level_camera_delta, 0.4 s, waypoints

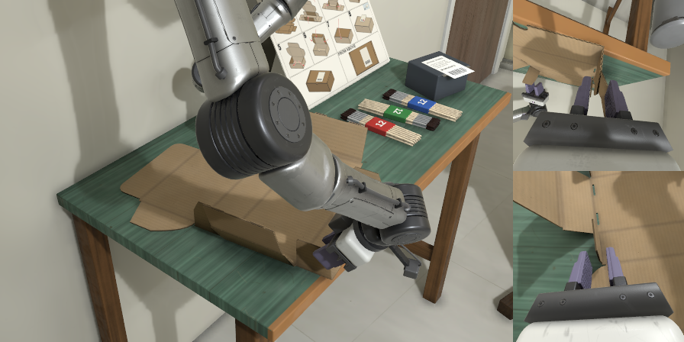R -2 701 1122, 61 67 -43, -50 -9 -86, 26. L 120 698 758, -52 76 38, -50 8 -86, 26. Base. Camera 770, 0 58 82, 100 1 0

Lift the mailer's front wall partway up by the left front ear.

R521521488502500501500 L485524513499500499500 B500500499
